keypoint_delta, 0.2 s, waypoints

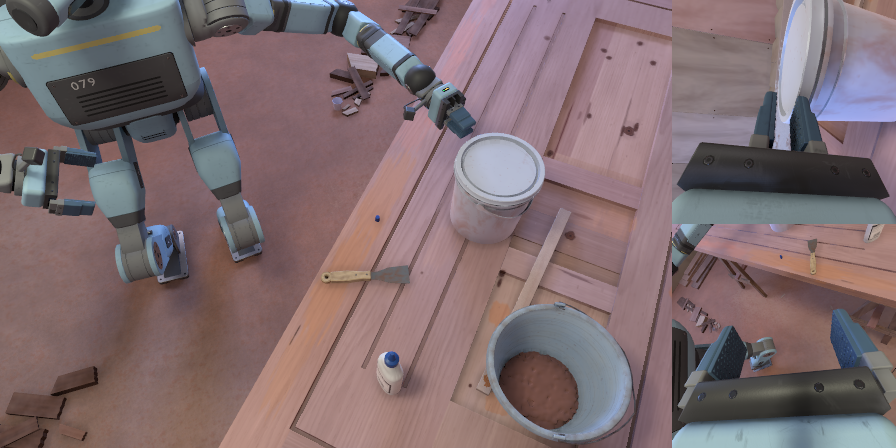R -489 820 623, 85 49 20, 16 12 -98, 94. L 269 997 899, 55 8 -83, -4 100 7, 19. Camera 2025, -3 84 54, 100 3 0

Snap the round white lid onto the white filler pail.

R500500500 L499491499502503502504503502
